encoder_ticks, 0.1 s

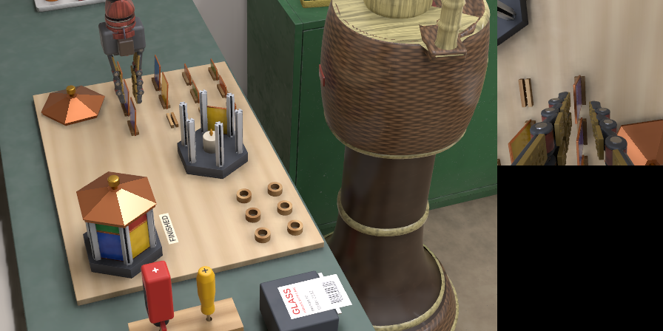R joints -9 33 31 76 0 40 -93, 670 102 1023, 0 0 -100, 98 21 0, 22. Torso joints 414. Base. Camera 564 1667 2111, -8 -76 -65, -99 11 0
1948,2427,2396,2912,2053,2502,986,22,414,0,0,2048

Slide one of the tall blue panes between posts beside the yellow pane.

1947,2429,2397,2910,2052,2499,986,22,414,0,0,2048
